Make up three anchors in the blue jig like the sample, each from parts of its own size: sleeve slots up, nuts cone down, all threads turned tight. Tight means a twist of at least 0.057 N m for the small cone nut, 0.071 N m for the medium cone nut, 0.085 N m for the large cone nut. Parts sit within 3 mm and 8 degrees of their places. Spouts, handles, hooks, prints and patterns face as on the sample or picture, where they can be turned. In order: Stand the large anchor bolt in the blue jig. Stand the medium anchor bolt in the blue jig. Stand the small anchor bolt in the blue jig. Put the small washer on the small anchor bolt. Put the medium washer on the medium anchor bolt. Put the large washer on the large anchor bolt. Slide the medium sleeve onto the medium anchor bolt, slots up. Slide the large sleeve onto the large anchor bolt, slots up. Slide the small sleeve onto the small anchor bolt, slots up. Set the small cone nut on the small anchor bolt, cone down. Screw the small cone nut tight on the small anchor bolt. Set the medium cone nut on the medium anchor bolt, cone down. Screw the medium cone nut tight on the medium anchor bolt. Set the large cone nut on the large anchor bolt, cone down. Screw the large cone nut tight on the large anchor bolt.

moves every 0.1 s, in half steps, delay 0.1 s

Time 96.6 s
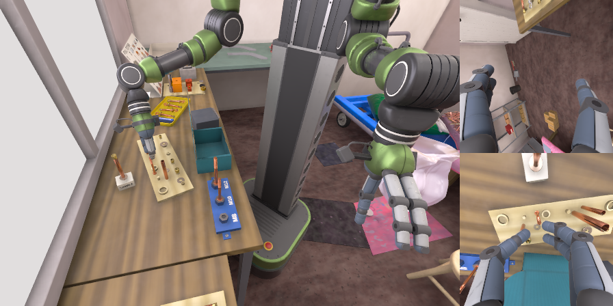C541 R438618390495600504455494589019t500481646i512517647m488517646e499536453 L569580299487570430513571569126t500575645i512426647m488426647e592532410

R499500502500502500500
hold
hold
hold
R503506503
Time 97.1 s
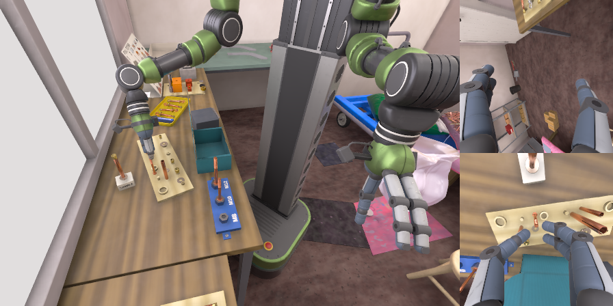C541 R438619390495600504456494590019t500481646i512517647m488517646e499536453 L570580299487570430513571569126t500575645i512426647m488426647e592532410

R503514503
R503528503
R504536501
R502536501
R502530501499500502500
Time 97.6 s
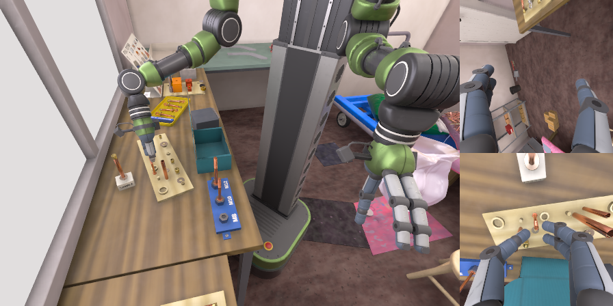C541 R438624391495600504456494590019t500481646i512517647m488517646e498536452 L570580299487570430513571569126t500575645i512426647m488426647e592532410

R501520503
hold
hold
hold
hold
Rt500504501i500492497
